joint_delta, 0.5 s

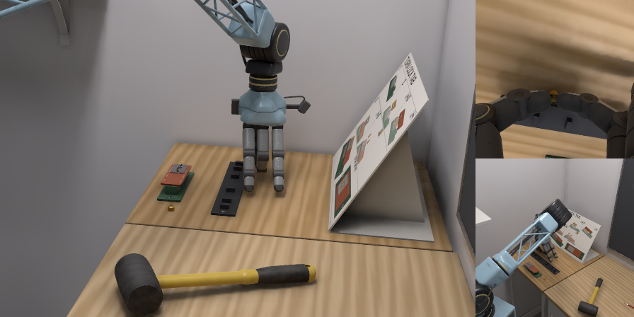R joints 18 64 51 86 124 -57 -33, 806 161 23, 1 -1 -100, -15 -99 0, 5, tips 0 -16 158, 30 108 171, 0 12 160, -30 107 171. Torso joints 591. Camera 405 -1407 604, 21 92 -33, 98 -20 4

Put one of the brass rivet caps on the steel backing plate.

R553448536621482519393495t500503498i500504497m500494497r500496501
